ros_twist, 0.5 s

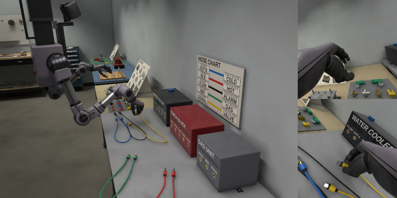R 499 -271 75, -4 14 -99, 97 23 0, 9, tips 15 34 124, 21 59 125, 5 58 125, -12 42 56, -27 39 52. L 492 260 259, 58 -35 -73, -80 -12 -58, 41, tips 15 -19 124, 23 -75 125, 5 -74 125, -13 -75 122, -34 -75 109. Base. Camera -158 -1752 726, 43 84 -32, 88 -47 -3

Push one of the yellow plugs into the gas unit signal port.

right_twist: {linear: {x: -0.001, y: 0.000, z: 0.032}, angular: {x: 0.00, y: 0.00, z: 0.00}}
right_gripper: {position: 0.000}
right_thumb: {thumb_x: 0.000, thumb_y: -0.001, thumb_z: 0.002}
right_index: {index_x: 0.000, index_y: 0.000, index_z: 0.000}
right_middle: {middle_x: 0.000, middle_y: 0.000, middle_z: 0.000}
right_ring: {ring_x: 0.000, ring_y: 0.002, ring_z: -0.001}
right_little: {little_x: -0.001, little_y: 0.003, little_z: -0.004}
left_twist: {linear: {x: 0.000, y: 0.000, z: 0.000}, angular: {x: 0.00, y: 0.00, z: 0.00}}
left_gripper: {position: 0.041}
left_thumb: {thumb_x: 0.000, thumb_y: 0.000, thumb_z: 0.000}
left_index: {index_x: 0.000, index_y: 0.000, index_z: 0.000}
left_middle: {middle_x: 0.000, middle_y: 0.000, middle_z: 0.000}
left_ring: {ring_x: 0.000, ring_y: 0.000, ring_z: 0.000}
left_little: {little_x: 0.000, little_y: 0.000, little_z: 0.000}
cmd_vel: {linear: {x: 0.000, y: 0.000}, angular: {z: 0.000}}
